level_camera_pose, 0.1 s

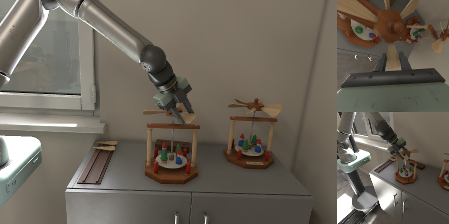R 70 260 836, 50 82 28, 67 -57 47, 34. Camera 492, 1 29 96, 100 -5 0
R518565459550582528567443547034

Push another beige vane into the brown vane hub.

R517565460550582528567443547024
